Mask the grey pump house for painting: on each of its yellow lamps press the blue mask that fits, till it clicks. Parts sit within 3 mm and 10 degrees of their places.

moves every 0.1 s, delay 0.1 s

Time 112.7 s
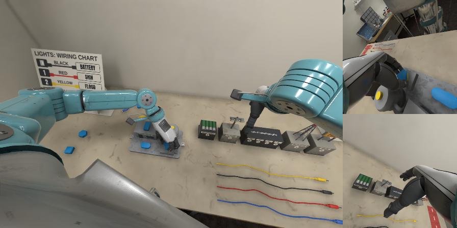C551 R561587318500600500548500588096t515488623i521606624m504606625e607557255 L496640321500600500424500565026t515473624i521432625m504432625e414575318 E529552

hold
L501500500
L501501500
hold
L500501499
L501501499
L501502500
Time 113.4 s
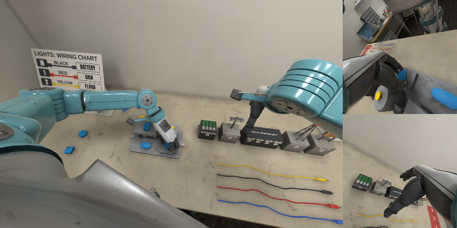C551 R561587318500600500548500588096t515488623i521606624m504606625e607557255 L496640320500600500424500565026t515473624i521432625m504432625e414575318 E529552

hold
L500501500
L499501500
L499502500
hold
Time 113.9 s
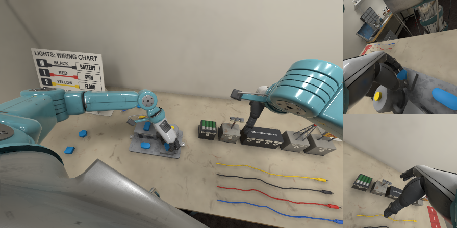C551 R561587318500600500548500588096t515488623i521606624m504606625e607557255 L497641320500600500424500565026t515473624i521432625m504432625e415575318 E529552

L500502500
hold
hold
L500501500
L500502500
